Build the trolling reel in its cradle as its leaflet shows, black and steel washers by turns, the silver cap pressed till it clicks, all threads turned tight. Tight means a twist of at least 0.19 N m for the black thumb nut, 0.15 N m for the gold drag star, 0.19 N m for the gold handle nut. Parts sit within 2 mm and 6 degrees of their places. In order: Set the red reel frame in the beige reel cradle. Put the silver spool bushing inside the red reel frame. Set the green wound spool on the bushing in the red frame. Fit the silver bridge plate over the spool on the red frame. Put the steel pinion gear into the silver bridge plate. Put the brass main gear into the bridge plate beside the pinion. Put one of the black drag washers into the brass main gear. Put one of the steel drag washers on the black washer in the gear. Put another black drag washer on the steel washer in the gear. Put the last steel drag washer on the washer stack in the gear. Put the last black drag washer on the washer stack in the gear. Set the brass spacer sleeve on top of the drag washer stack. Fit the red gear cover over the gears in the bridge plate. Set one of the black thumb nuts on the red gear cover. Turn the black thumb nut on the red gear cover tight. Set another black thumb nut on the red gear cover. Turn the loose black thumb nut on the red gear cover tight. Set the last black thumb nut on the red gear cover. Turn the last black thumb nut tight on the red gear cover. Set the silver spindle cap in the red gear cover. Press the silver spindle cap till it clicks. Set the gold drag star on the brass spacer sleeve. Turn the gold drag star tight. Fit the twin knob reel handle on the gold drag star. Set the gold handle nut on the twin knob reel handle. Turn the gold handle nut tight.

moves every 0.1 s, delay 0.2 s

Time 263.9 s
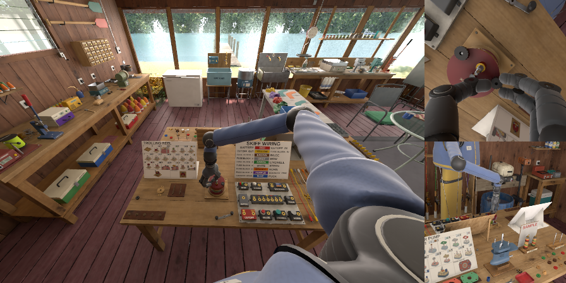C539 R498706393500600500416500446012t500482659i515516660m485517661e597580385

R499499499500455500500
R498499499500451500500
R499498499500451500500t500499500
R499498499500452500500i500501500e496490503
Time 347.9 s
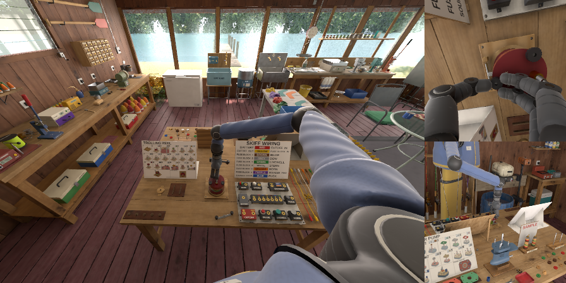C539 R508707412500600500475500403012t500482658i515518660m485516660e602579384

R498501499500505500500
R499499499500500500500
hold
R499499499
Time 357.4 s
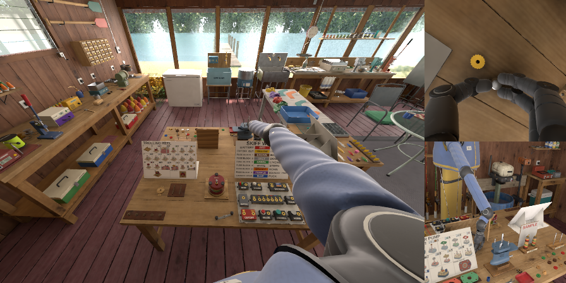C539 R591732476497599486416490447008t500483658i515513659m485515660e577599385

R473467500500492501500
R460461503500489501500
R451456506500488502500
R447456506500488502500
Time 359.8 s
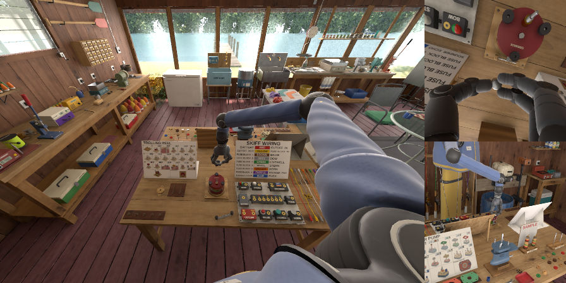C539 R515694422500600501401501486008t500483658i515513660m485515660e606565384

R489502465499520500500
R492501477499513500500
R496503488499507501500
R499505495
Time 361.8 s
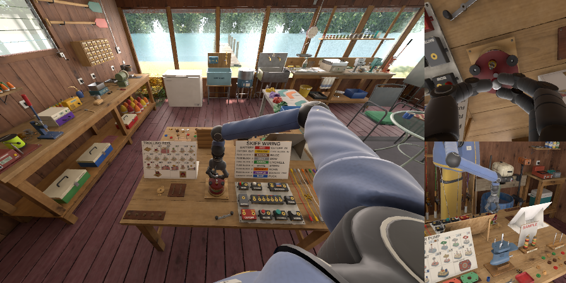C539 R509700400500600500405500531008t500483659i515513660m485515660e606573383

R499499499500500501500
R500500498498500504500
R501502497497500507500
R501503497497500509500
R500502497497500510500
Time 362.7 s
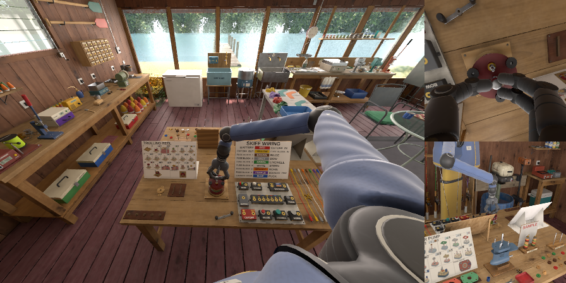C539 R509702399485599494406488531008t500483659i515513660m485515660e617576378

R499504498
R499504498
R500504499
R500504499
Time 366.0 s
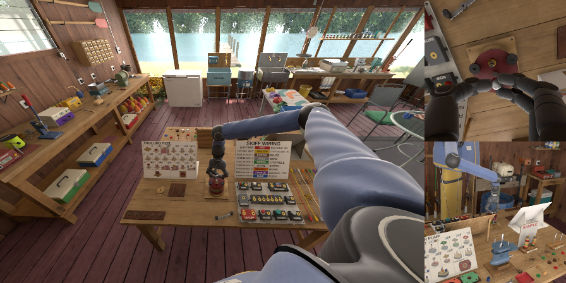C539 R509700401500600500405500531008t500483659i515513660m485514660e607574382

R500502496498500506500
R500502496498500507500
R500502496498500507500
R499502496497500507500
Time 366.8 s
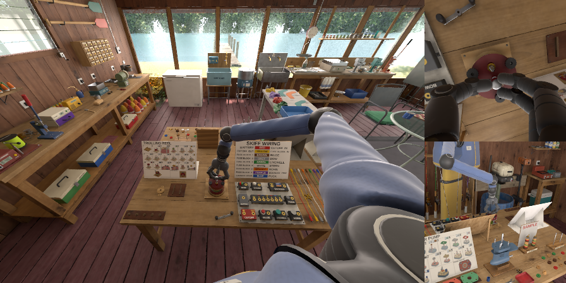C539 R508702399485599494406488531008t500483659i515513660m485514660e617577378

R499503499
R499505498500500501500
R499505498
R500504498
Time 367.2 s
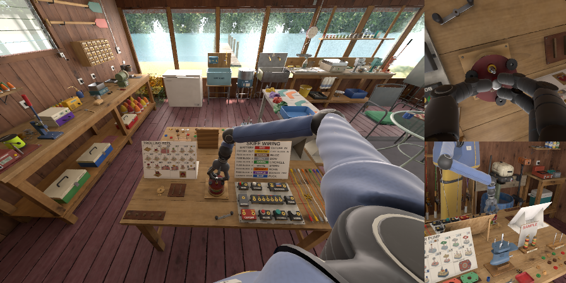C539 R508704399482598493406485532008t500483659i515513660m485514660e619578376

R500498499
hold
R499499499
hold
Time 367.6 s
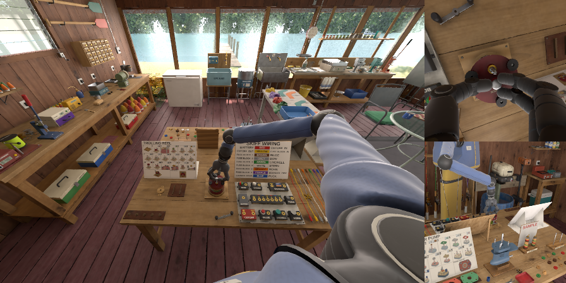C539 R508705399481598493406484532008t500483659i515513660m485514660e619579376

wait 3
R499500498
R499502498
R499504498
R499498499
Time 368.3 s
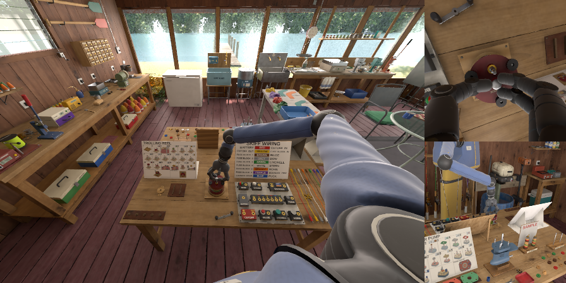C539 R508705399481598493406484532008t500483659i515513660m485514660e620579376

hold
hold
R500499498
hold
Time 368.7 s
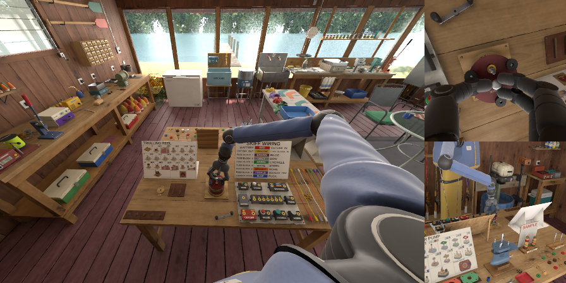C539 R508705399481598493406484532008t500483659i515513660m485514660e619579376

hold
R499492499501500497500
R499486501503500493500
R498485503504500487500
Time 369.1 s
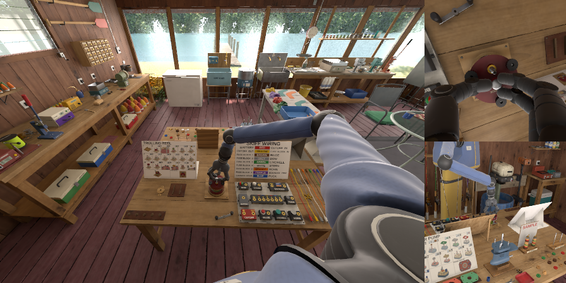C539 R508705399481598493406484532008t500483659i515513660m485514660e620579376

R499489504505500484500
R498493502504500489500
R499496501502500495500
hold
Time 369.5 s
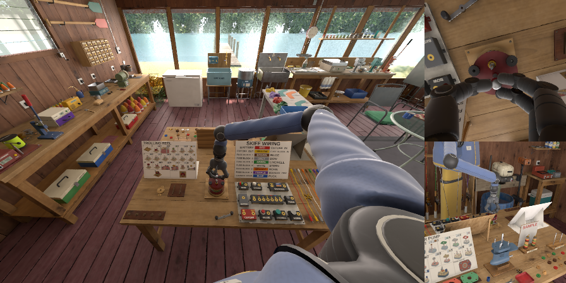C539 R509700401498600499405498531008t500483659i515513660m485514660e610576381

hold
hold
R499498498500500499500
hold
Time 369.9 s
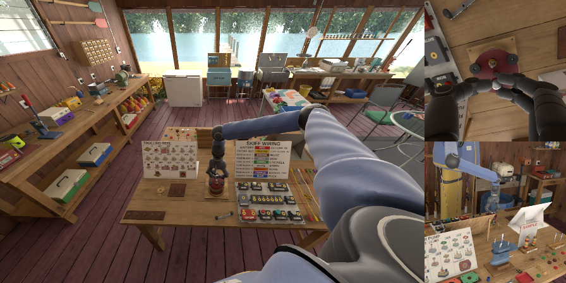C539 R509700401500600500405500531008t500483659i515513660m485514660e607575382

hold
R499499499500500501500
R500501498499500504500
R500502496498500507500
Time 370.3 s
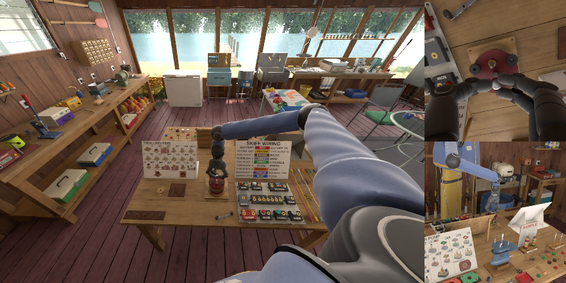C539 R509700401500600500405500531008t500483659i515513660m485514660e607575382

R500503495497500509500
R500503496497500509500
R500503496497500509500
R500503496497500509500
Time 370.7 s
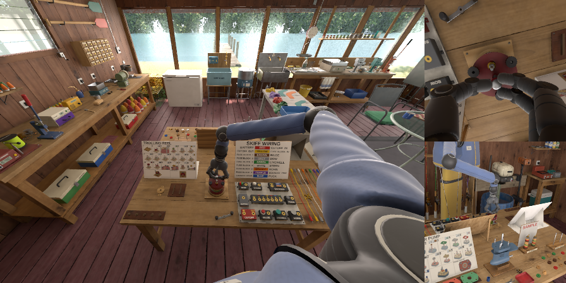C539 R509702400491600496405492531008t500483659i515513660m485514660e613577380

R499504497e514503492
R500504498e505501497
R499504498500500501500e501502499
R499504499
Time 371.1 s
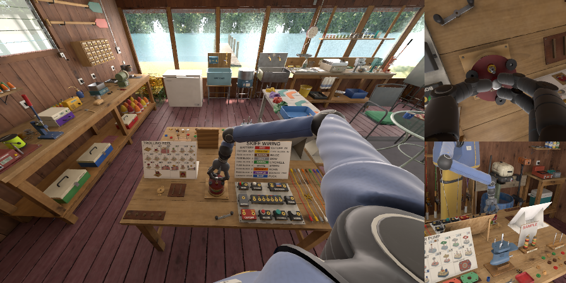C539 R508704399482598493406485531008t500483659i515513660m485514660e619579376

R500504499
R500504498
R500498499
hold
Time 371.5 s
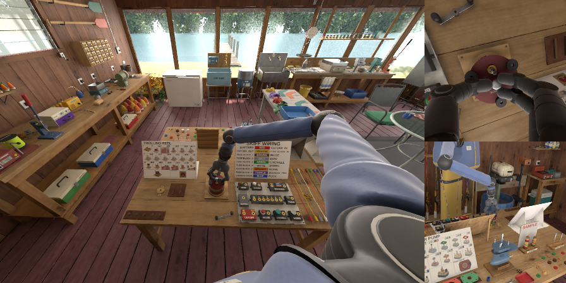C539 R508705399481598493406484532008t500483659i515513660m485514660e620579376

R499499499
hold
hold
hold
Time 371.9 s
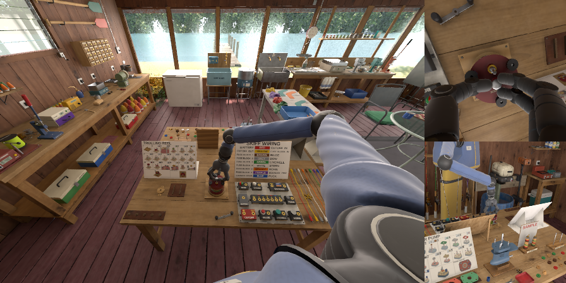C539 R508705399481598493406484531008t500483659i515513660m485514660e620579376

R499499498
R499502498
R499504498
R499498499
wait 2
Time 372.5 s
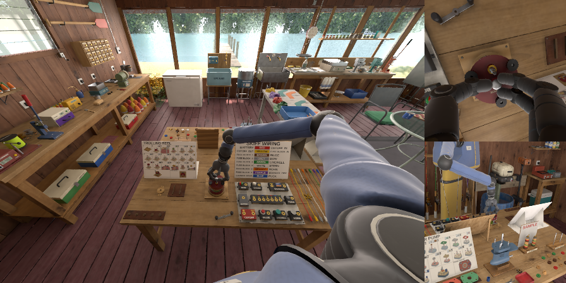C539 R508705399482598493406485531008t500483659i515513660m485514660e619579376

R500499498
hold
hold
R499494500500490500500
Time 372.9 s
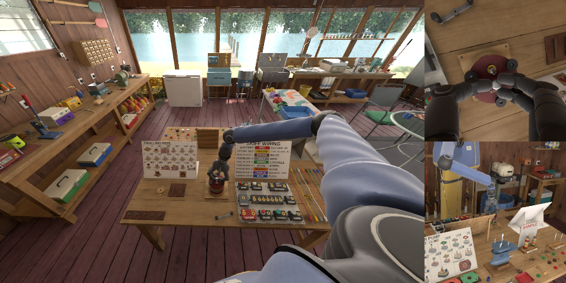C539 R508705399481598493406484531008t500483659i515513660m485514660e620579376

R499490503500479500500
R498489507501473500500
R498493508500473500500t500505498i500497499
R498496505500483500500
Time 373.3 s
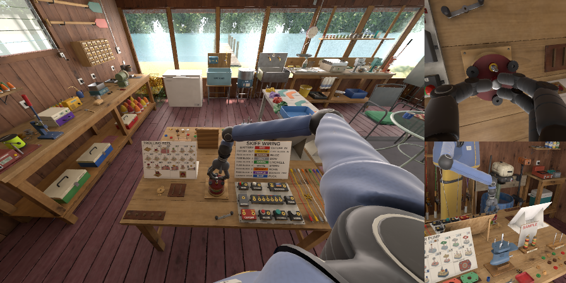C539 R508703400483598490402484513008t500483659i515513660m485514660e618578377

R499498501500493500500
Re497497502
hold
R499498499500501499500
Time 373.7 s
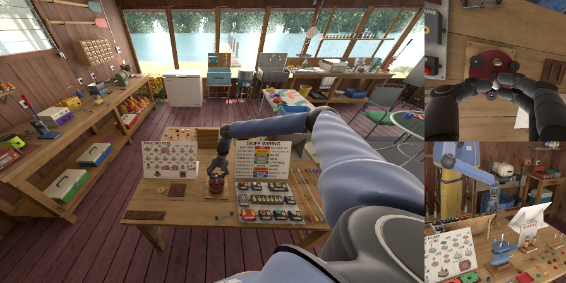C539 R508702402485598486402484492008t500483659i515513660m485514660e615576379

hold
hold
hold
R500499498
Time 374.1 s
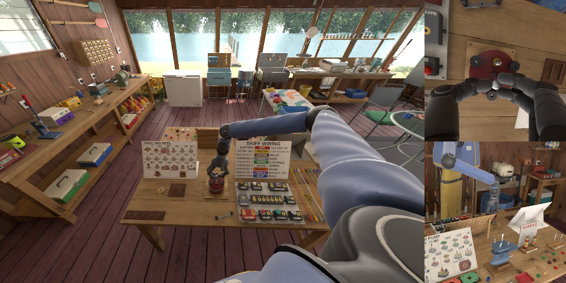C539 R508702402485598486401484493008t500483659i515513660m485514660e614576379

R500499496
R500499495500500501500
R500500494499500501500
R500500494499500501500
R500500495499500501500
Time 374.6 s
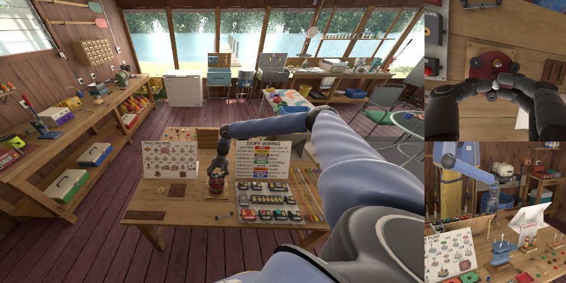C539 R508702401485598486402484493008t500483659i515513660m485514660e614576379

R500500495499500501500
R500502496
R499503497
R499504498
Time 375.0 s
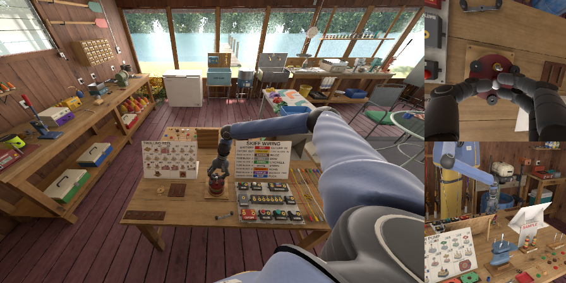C539 R508703399484597484402482493008t500483659i515513660m485514660e616576378

R499504499
R500504499
R500504499
R500504498
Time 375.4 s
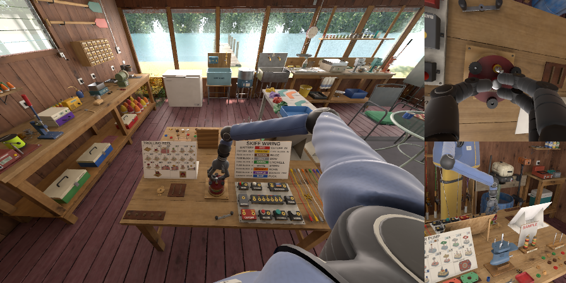C539 R508705399483597484402482493008t500483659i515513660m485514660e615578378

R499504498
hold
hold
hold
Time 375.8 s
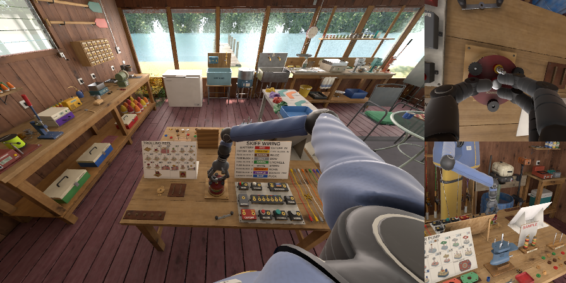C539 R508707399483597484402482493008t500483659i515513660m485514660e615579378

Rt500502498i500498499m500496497
R499497499t500500499i500499500m500499500
Rt500498500i500502500m500502500
R500496499t500497500i500503500m500503500
R499494498503501497500t500496500i500505500m500505500e496495503
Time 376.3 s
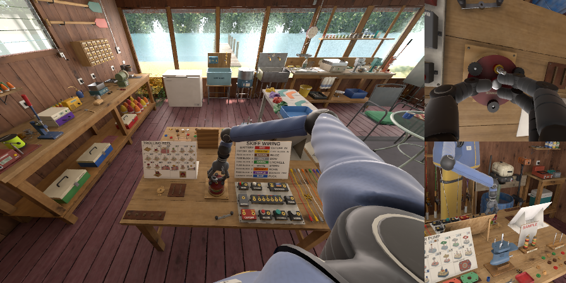C539 R508707399483597484402482493009t500483659i515513660m485514660e615579378

R499491498505503494500t500506500i500495500m500495500e490494506
R497490499507504492500i500495500m500495500e486493508
R497492500508505491500i500495500m500495500
R496494501508504491500t500505500i500495500m500495500
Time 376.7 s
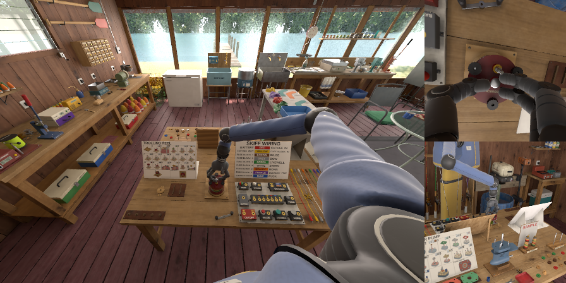C539 R508705399487598488401486494013t500481659i515516660m485517660e613577379

R497497502507504492500i500495500m500495500
R498499501504502495500t500504500m500495500
Rt500501499i500499499m500499499
R500499499t500503498i500497499m500497499
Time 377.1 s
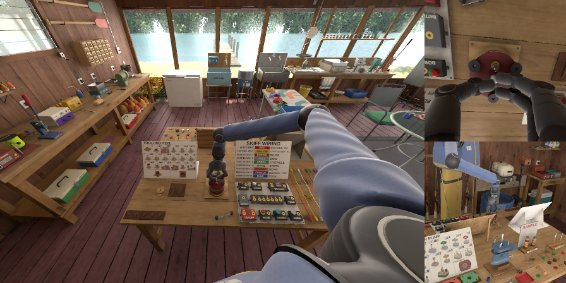C539 R508703400498600499400498500000t500489659i515508660m485510660e607575383

R499500499t500505497i500496498m500496498
R499501499t500505497i500495498m500495498
R499502498t500503499i500498499m500497499
R499503498t500499500i500501500m500500501
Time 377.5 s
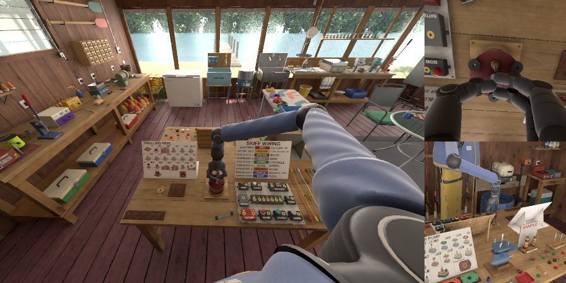C539 R508704401500600500400500500000t500492658i515505659m485506659e605575383

R499504498i500501500m500501500
R500505499
R500506498t500502500i500499500m500499499
R500507498t500504499i500497500m500497499
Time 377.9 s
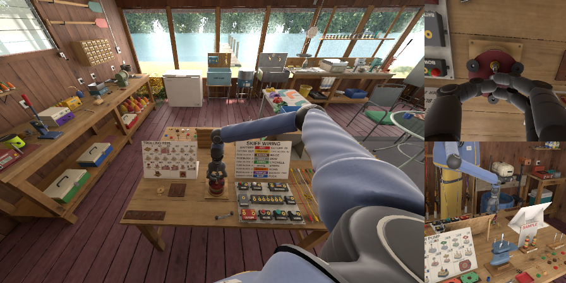C539 R508705401500600500400500500000t500492657i515506659m485506660e605576383

R500508498t500505499i500496499m500496498
hold
R500508498
hold
